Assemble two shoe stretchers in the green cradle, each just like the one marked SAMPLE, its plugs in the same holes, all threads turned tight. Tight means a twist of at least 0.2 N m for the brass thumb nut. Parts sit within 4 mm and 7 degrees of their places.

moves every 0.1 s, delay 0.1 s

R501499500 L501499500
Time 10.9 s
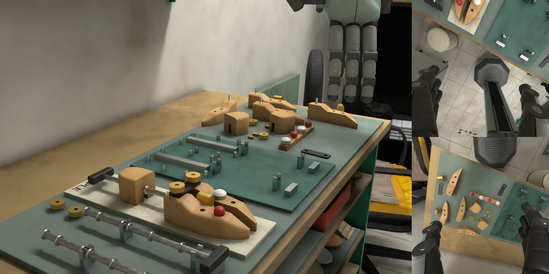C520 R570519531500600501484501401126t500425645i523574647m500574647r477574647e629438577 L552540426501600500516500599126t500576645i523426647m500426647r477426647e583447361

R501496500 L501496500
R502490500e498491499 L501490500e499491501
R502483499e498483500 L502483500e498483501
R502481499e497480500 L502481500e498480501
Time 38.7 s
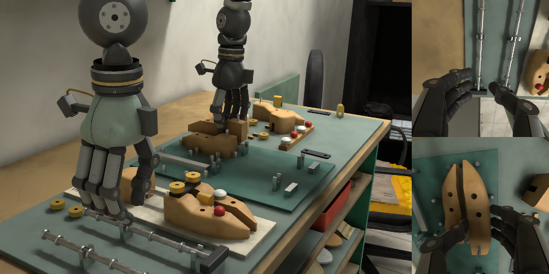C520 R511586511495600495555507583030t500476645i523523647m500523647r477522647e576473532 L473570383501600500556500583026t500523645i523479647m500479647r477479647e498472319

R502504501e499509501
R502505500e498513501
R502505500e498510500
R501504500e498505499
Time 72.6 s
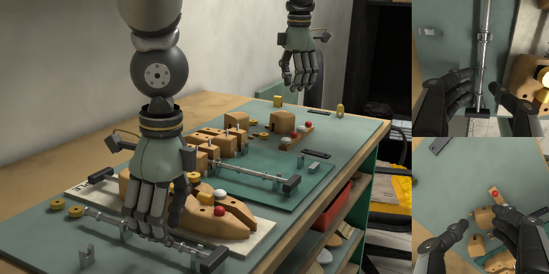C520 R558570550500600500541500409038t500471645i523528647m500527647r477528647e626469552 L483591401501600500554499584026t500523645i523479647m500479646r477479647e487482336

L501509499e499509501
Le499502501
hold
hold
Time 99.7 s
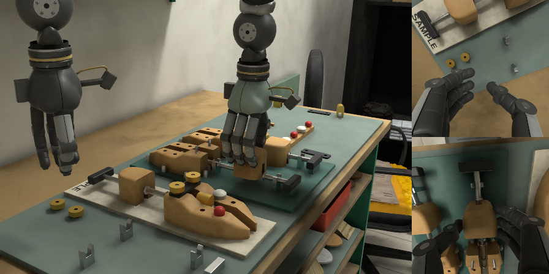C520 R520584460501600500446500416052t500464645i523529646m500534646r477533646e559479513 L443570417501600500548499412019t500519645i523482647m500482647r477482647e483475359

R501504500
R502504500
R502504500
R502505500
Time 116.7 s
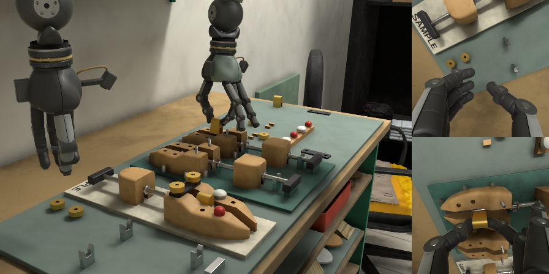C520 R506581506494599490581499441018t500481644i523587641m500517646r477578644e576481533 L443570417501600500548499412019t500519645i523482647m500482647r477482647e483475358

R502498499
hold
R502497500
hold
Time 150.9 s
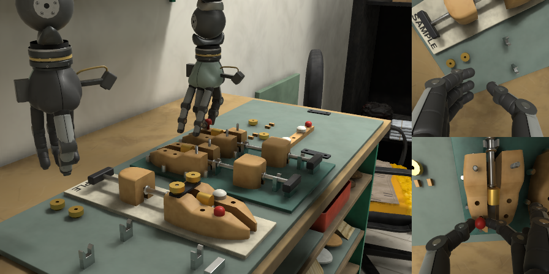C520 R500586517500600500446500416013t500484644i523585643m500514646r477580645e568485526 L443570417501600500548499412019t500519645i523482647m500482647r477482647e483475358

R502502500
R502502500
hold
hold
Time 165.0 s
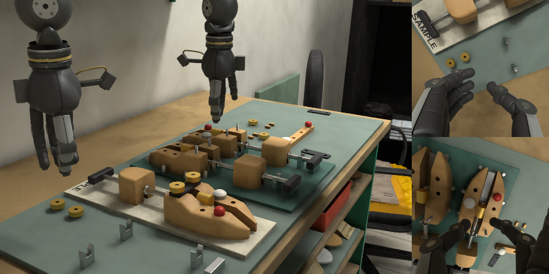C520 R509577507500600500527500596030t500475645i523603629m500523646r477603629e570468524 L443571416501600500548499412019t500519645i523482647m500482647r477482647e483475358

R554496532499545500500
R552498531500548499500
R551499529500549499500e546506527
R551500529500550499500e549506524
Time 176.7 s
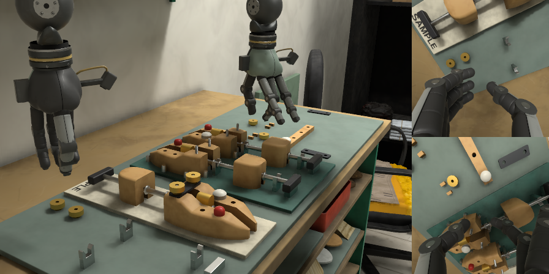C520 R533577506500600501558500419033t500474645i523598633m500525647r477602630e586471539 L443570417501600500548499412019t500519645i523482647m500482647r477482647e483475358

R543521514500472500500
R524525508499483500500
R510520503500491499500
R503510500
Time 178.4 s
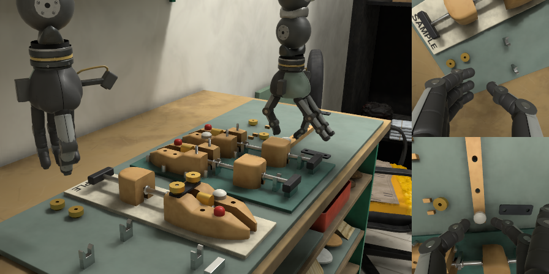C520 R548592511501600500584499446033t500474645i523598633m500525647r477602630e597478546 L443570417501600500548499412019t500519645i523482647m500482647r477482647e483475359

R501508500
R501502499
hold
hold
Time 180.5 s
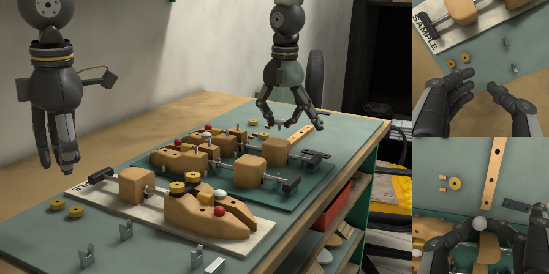C520 R541581508500600500597500475019t500480645i523588640m500517646r477591639e593471543 L443570417501600500548499412019t500519645i523482647m500482647r477482647e483475359

R450487471500451499500i500499500r500497502e454487463
R450494471500450500500i500498501r500497502
R451498472500451501500i500497502
R451499472500451501500i500495503
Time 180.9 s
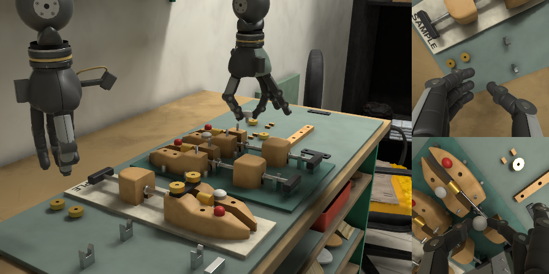C520 R520575496501600500590499544019t500480645i523588641m500517646r477587641e575464527 L443571417501600500548499412019t500519645i523482647m500482647r477482647e483475359

R450500471499452501500
R450502472500455501500i500498501
R450506472500460501500e467519447
R455511474500468501500i500499500e471533452
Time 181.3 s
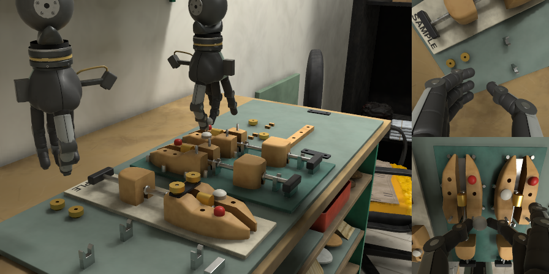C520 R497576484501600500539499592019t500480645i523583643m500517646r477586642e559465506 L443570417501600500548499412019t500519645i523482647m500482647r477482647e483475358

R472517484500480501500e481536469
R488520493500490501500e490528484
R498514500500496501500i500497501e495519492
hold
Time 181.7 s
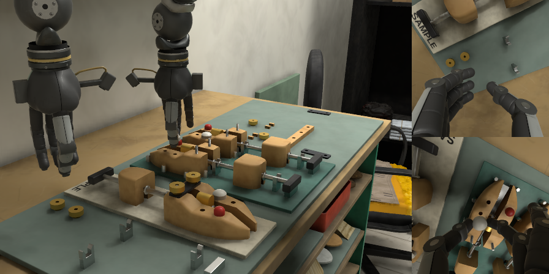C520 R483583476501600500506500600019t500480645i523582643m500517646r477586642e550477492 L443571416501600500548499412019t500519645i523482647m500482647r477482647e483475359

R503500501500500501500i500496502
hold
hold
hold
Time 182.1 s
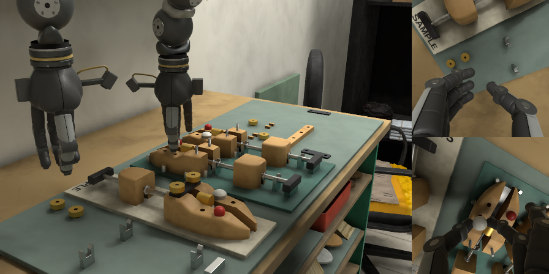C520 R483584476500600500505500600019t500480645i523579645m500517646r477586642e550479492 L443570417501600500548499412019t500519645i523482647m500482647r477482647e483475359

hold
R503500501
R503501501e499509499
R502502500e498511499
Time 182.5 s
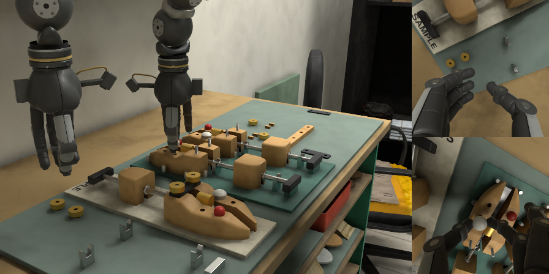C520 R483584476500600500505500600019t500480645i523578645m500517646r477586642e550479493 L443571417501600500548499412019t500519645i523482647m500482647r477482647e483475359

R502503500
R502503500
R502503500
R502502500
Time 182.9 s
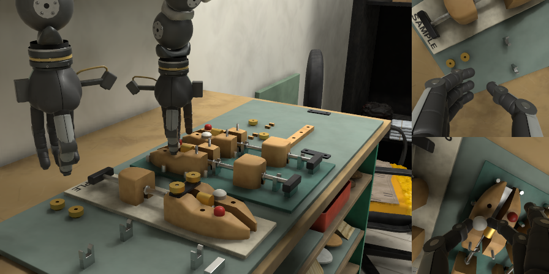C520 R483586476500600500505500600019t500480645i523578645m500517646r477586642e550481493 L443571417501600500548499412019t500519645i523482647m500482647r477482647e483474359

R502502500
R502502500
hold
R502499500
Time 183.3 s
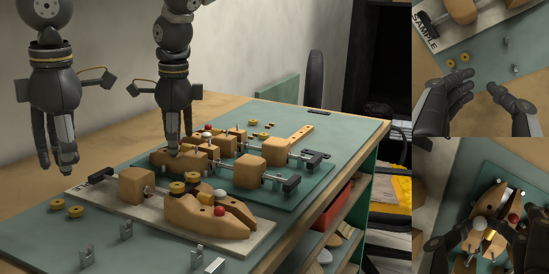C520 R483587476500600500505500600019t500480644i523578645m500517646r477586642e549482493 L443570417501600500548499412019t500519645i523482647m500482647r477482647e483474359

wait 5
Rt500507498m500489497
Rt500503499m500495499
Rt500499500m500500499
Rm500500499
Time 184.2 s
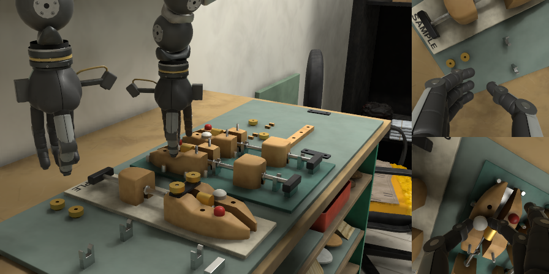C520 R483587476500600500505500600020t500480644i523578645m500518647r477586642e549482493 L443570417501600500548499412019t500519645i523482647m500482647r477482647e483474359

Rt500499500m500500499
Rt500498500m500501500
Rt500497500m500502500
Rt500495500m500503500
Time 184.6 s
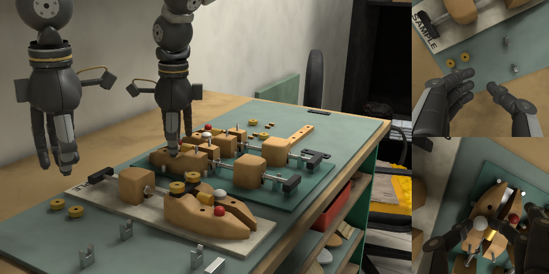C520 R483587476500600500505500600023t500479644i523578645m500519646r477586642e549482493 L443570417501600500548499412019t500519645i523482647m500482647r477482647e483474359

Rt500496500m500502500
Rt500498500i500512493m500502500r500508495
Ri500518489r500512491
Ri500519488m500501500
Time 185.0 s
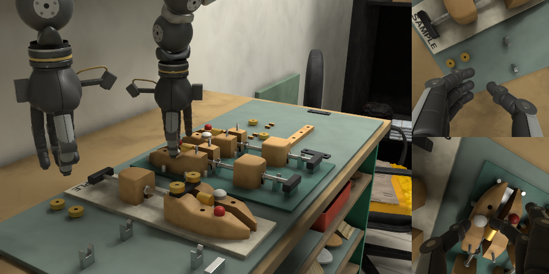C520 R483587476500600500505500600029t500475645i523582643m500522646r477589640e549482493 L443570417501600500548499412019t500519645i523482647m500482647r477482647e483474359

Ri500515490r500510492
hold
Ri500505496r500505496
Ri500502498
hold
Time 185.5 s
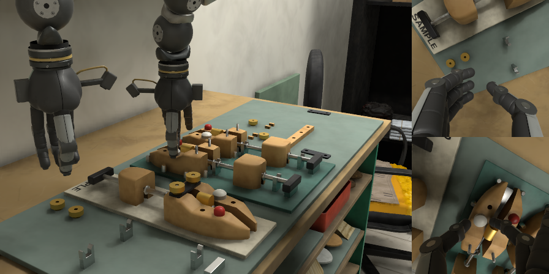C520 R483587476500600500505500600030t500475645i523601631m500522647r477602630e549482493 L443570417501600500548499412019t500519645i523482647m500482647r477482647e483474359

Ri500502498
R503499501i500504497
hold
Ri500503497
Ri500501499
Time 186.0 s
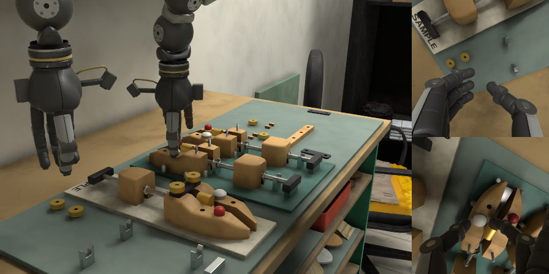C520 R483587476500600500505500600030t500475645i523602629m500523647r477603629e550482493 L443570417501600500548499412019t500519645i523482647m500482647r477482647e483474359

hold
R502498500t500498500m500503500
R502495500
R503489500m500502500
R505481501500501500500
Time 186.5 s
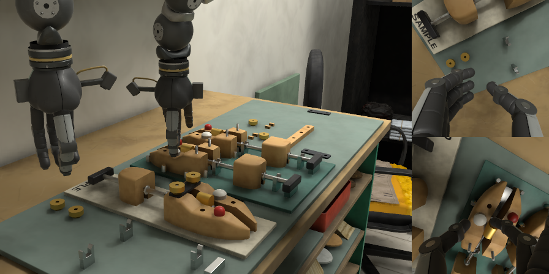C520 R483585476500600500505500600033t500474645i523603629m500525647r477603629e550482493 L443570417501600500548499412019t500519645i523482647m500482647r477482647e483474359

R514477505500502500500
R531480510500505500500
R547486515500507500500
R555491518499509499500
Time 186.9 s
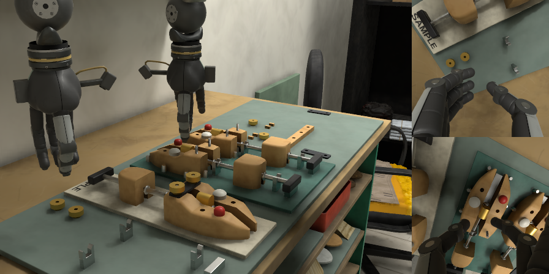C520 R491577479500600501510499599034t500473645i523603629m500525647r477603629e554474502 L443571416501600500548499412019t500519645i523482647m500482647r477482647e483474359

R557495519499511499500
R557498518500513499500
R557499517500513500500
R557499517500513500500
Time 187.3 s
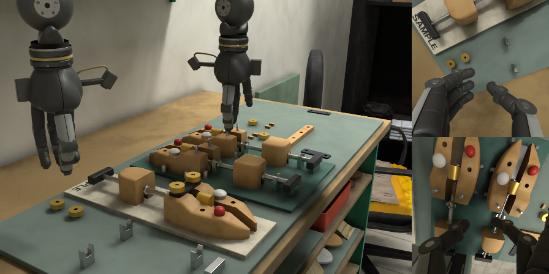C520 R515576486500600500527500596034t500473645i523603629m500525647r477603629e567470522 L443570417501600500548499412019t500519645i523482647m500482647r477482647e483474359

R557500518500513499500
R557501518500514499500
R557503518499513499500e540500527
R557506518499512499500e542503525
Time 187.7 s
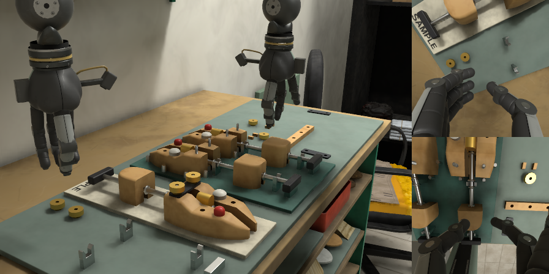C520 R539576494500600500546500589034t500473645i523603629m500525647r477603629e584470537 L443570417501600500548499412019t500519645i523482647m500482647r477482647e483474359

R553512517500511499500
R547521515500510499500
R535527511500507500500
R520528506500505500500
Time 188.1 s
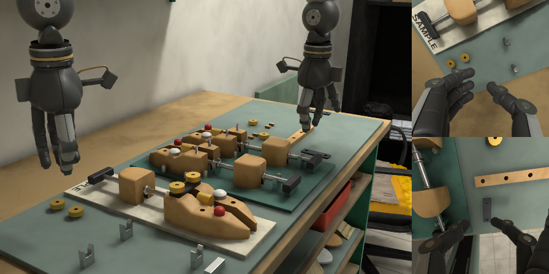C520 R561583500500600500559500581034t500473645i523603629m500525647r477603629e602474547 L443570417501600500548499412019t500519645i523482647m500482647r477482647e483475359

R509522502
R503511500
hold
hold
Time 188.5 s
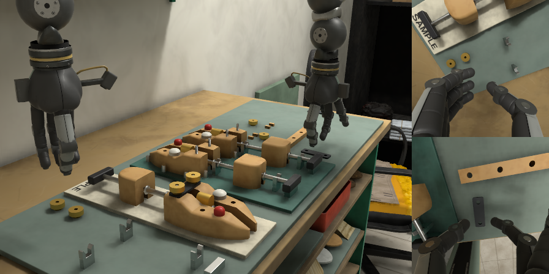C520 R564591502500600500562500579034t500473645i523603629m500525647r477603629e605481549 L443570417501600500548499412019t500519645i523482647m500482647r477482647e483475359

hold
hold
hold
R499500499
hold
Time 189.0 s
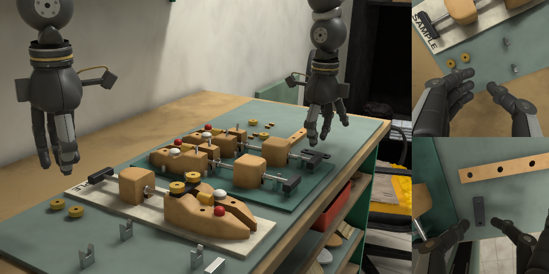C520 R564591502500600500561500579034t500473645i523603629m500525647r477603629e605481549 L443570417501600500548499412019t500519645i523482647m500482647r477482647e483475359

hold
hold
R501507500
R501514500
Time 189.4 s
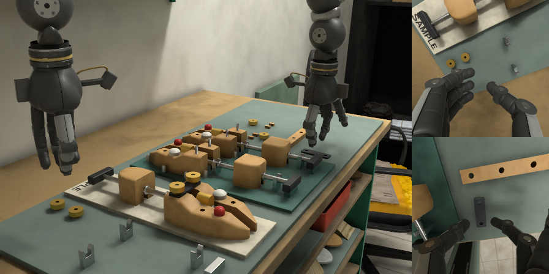C520 R564591501500600500561500579034t500473645i523603629m500525647r477603629e605481549 L443570417501600500548499412019t500519645i523482647m500482647r477482647e483475359

R501517500
R500514500
R501508499
R501502499
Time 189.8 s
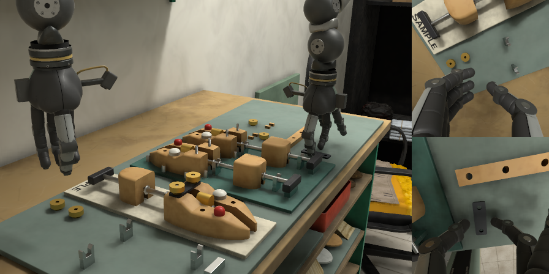C520 R564597501501600500561500579034t500473645i523603629m500525647r477603629e603485549 L443570417501600500548499412019t500519645i523482647m500482647r477482647e483475359

hold
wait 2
R501500500
hold
hold
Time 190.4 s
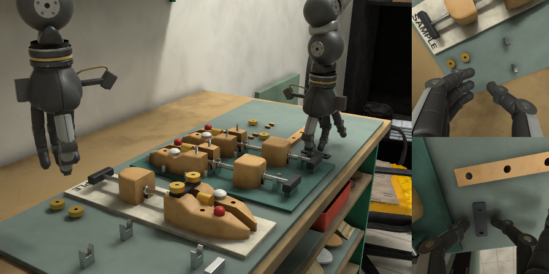C520 R564598501501600500561500579034t500473645i523603629m500525647r477603629e603485549 L443570417501600500548499412019t500519645i523482647m500482647r477482647e483475359

hold
hold
Rm500501501
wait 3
Rm500500501
Rt500503500m500496500
Rt500504500m500495500
Rm500494500
Rt500504501m500494500
Rt500504500m500495500
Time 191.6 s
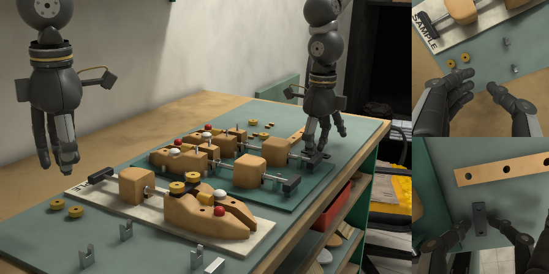C520 R564598502501600500561500579026t500477645i523603629m500521647r477603629e603485549 L443570417501600500548499412019t500519645i523482647m500482647r477482647e483475359

Rt500504500m500495500
Rt500505500m500495500
Rt500505500m500495500
Rt500505500m500495500
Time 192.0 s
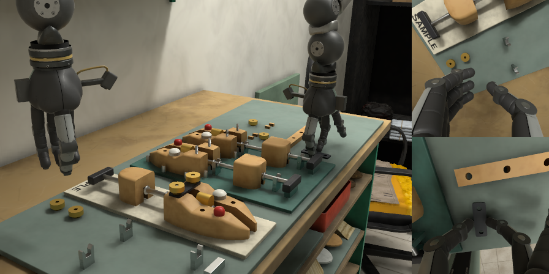C520 R564598501500600500561500579017t500481645i523603629m500516647r477603629e603485549 L443570417501600500548499412019t500519645i523482647m500482647r477482647e483475359

Rt500505500m500495500
Rt500501500m500498499
Rt500503498i500497503m500493497r500498502
Rt500504498i500494505m500492496r500495505
R501500500t500505498i500494505m500491497r500492506
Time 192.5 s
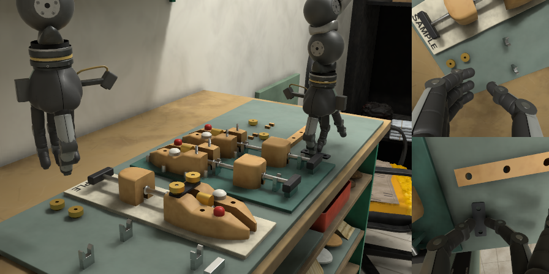C520 R564598501500600500561500579012t500484645i523603629m500513647r477602629e603485549 L443570417501600500548499412019t500519645i523482647m500482647r477482647e483475359

Ri500494505r500493506
R501500499i500494505r500494505
R501500499i500494505r500493505
Ri500494504r500496503
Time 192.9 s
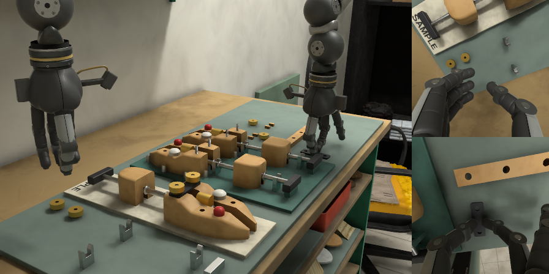C520 R564597502500600500561500579005t500487643i523596635m500510645r477595636e603485549 L443570417501600500548499412019t500519645i523482647m500482647r477482647e483475359

Ri500497502
Rr500498501
Ri500497501r500499500
R501498500
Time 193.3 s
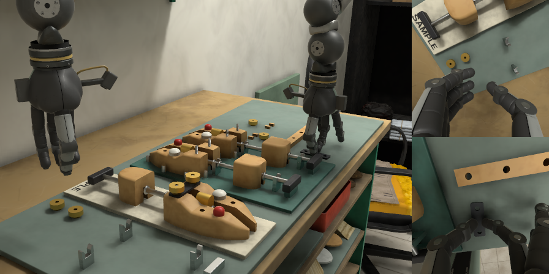C520 R564597501500600500561500579005t500487643i523591639m500509645r477590639e603485549 L443570417501600500548499412019t500519645i523482647m500482647r477482647e483475359

R501495500i500497502r500498501
R500487499500504500500i500495503r500495503
R499476499500509500500i500495503r500494503
R493465499501518500500i500497502
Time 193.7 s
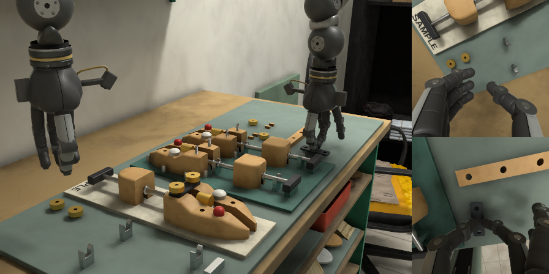C520 R564594501500600500565500576005t500486644i523586641m500509645r477587641e604484549 L443570417501600500548499412019t500519645i523482647m500482647r477482647e483475359

R482456499501529500500i500498501r500497501
R468456498500539500500r500498501e485475491
R454467498500545500500e473482486
R444480498500548500500e463493482
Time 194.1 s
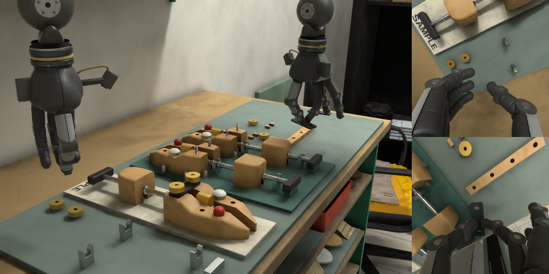C520 R553577501500600500592500539005t500486644i523583643m500509645r477583643e602475548 L443570417501600500548499412019t500519645i523482647m500482647r477482647e483474359

R440491497500549500500i500499500e459500479
R442499497500546500500e457498474
R443504497500542501500e459500472
R452508498500532501500
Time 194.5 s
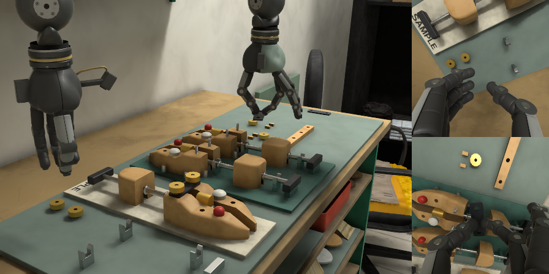C520 R527574500501600500595499470005t500486644i523582643m500509645r477582643e585472539 L443571417501600500548499412019t500519645i523482647m500482647r477482647e483474359

R469514499500520501500
R484513500500510501500
R496507501
R502501501500501501500
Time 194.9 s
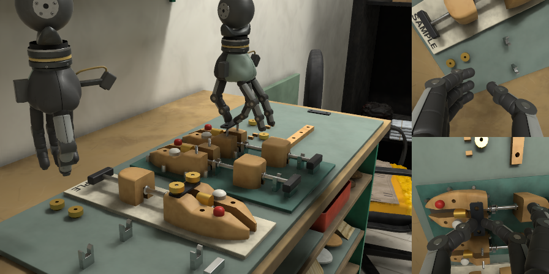C520 R514579500501600500584499446005t500486644i523582643m500509645r477582643e574476531 L443571417501600500548499412019t500519645i523482647m500482647r477482647e483474358

hold
hold
hold
R503499499
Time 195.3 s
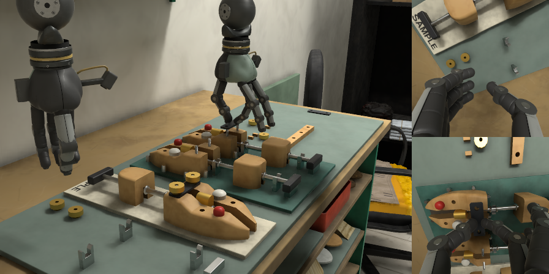C520 R515579500500600500584500445005t500486644i523582643m500509645r477582643e575477531 L443570417501600500548499412019t500519645i523482647m500482647r477482647e483474358

R504500499500501500500
R504501500
R503502500
R502503500
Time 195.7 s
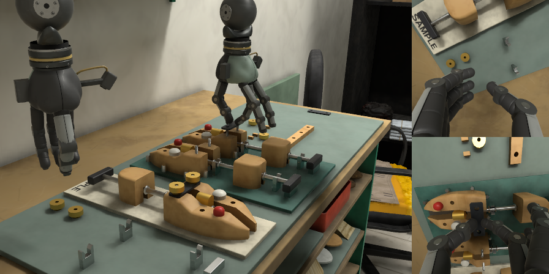C520 R516579500500600500583500444005t500486644i523582643m500509645r477582643e575477531 L443570417501600500548499412019t500519645i523482647m500482647r477482647e483475359

R501503500
R501504500
R501505500
R502505500
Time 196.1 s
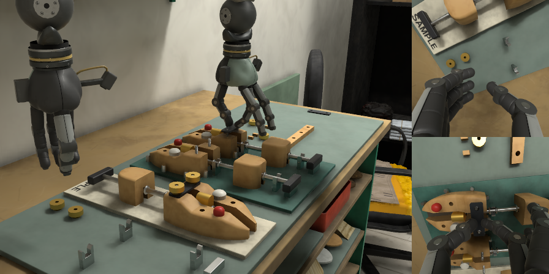C520 R515581500500600500583500444005t500486644i523582643m500509645r477582643e574478531 L443570417501600500548499412019t500519645i523482647m500482647r477482647e483475359

R502505500
R502504500
R501503500
hold
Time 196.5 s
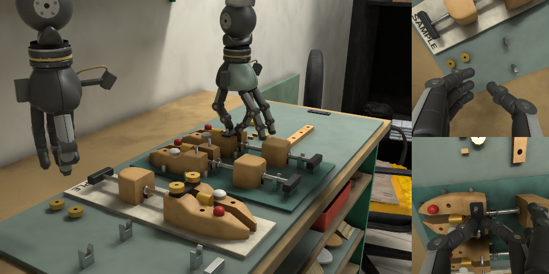C520 R516584500500600500583500444005t500486644i523582643m500509645r477582643e574480531 L443570417501600500548499412019t500519645i523482647m500482647r477482647e483475359

hold
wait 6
R502499501t500502499i500502499m500497498r500502499
R502498501t500496500i500509495m500504500r500509495
R501497500t500490501i500514492m500513501r500516490
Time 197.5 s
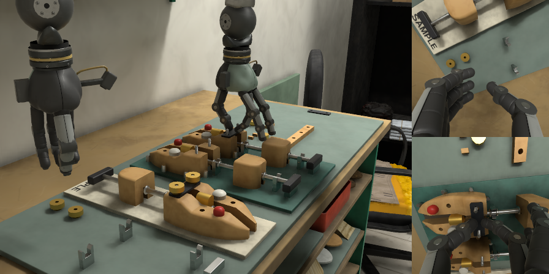C520 R515584500500600500583500444005t500486644i523582643m500509645r477582643e574480531 L443570417501600500548499412019t500519645i523482647m500482647r477482647e483475359

R501495500t500487501i500517489m500516502r500516489
R502486501i500513490r500513491
R505477504500502500500i500508493r500508494
R517476518500506500500t500497500
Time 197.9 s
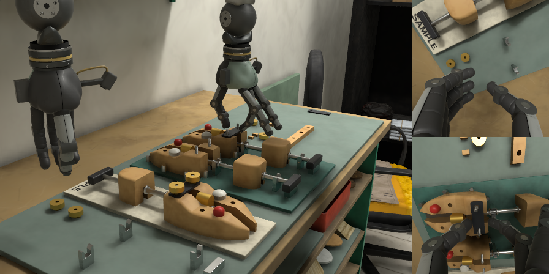C520 R515581500500600500583500444028t500476645i523599633m500522647r477598633e575478531 L443571417501600500548499412019t500519645i523482647m500482647r477482647e483475359

R529481533500511500500i500503498
R536488542500516500500i500502498
R539494547500519500500i500504496
R539498546500521500500r500501499e544500523
